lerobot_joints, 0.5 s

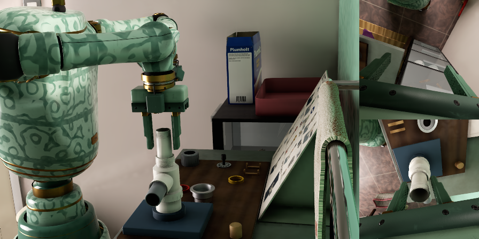R joints 129 74 -117 109 -117 107 -86, 446 -404 198, 0 0 -100, 100 -9 0, 46. L joints 104 53 -96 135 122 -105 115, 364 191 154, 0 0 -100, 0 100 0, 110. Torso joints 271. Base. Camera 634 -1375 514, -15 95 -26, 99 14 -6
{"right_j1.pos": 129.1, "right_j2.pos": 74.2, "right_j3.pos": -117.1, "right_j4.pos": 108.8, "right_j5.pos": -116.7, "right_j6.pos": 107.0, "right_j7.pos": -86.0, "right_grip.pos": 42, "left_j1.pos": 103.8, "left_j2.pos": 52.8, "left_j3.pos": -95.6, "left_j4.pos": 135.2, "left_j5.pos": 122.3, "left_j6.pos": -104.5, "left_j7.pos": 115.2, "left_grip.pos": 100, "t1.pos": 271.2, "forward.pos": 0.0, "left.pos": 0.0, "turn_left.pos": 0.0}

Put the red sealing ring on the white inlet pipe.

{"right_j1.pos": 130.4, "right_j2.pos": 68.5, "right_j3.pos": -116.6, "right_j4.pos": 112.3, "right_j5.pos": -113.2, "right_j6.pos": 105.9, "right_j7.pos": -77.1, "right_grip.pos": 42, "left_j1.pos": 104.1, "left_j2.pos": 52.8, "left_j3.pos": -95.5, "left_j4.pos": 135.2, "left_j5.pos": 122.7, "left_j6.pos": -104.7, "left_j7.pos": 115.3, "left_grip.pos": 100, "t1.pos": 269.3, "forward.pos": 0.1, "left.pos": 0.0, "turn_left.pos": 0.0}
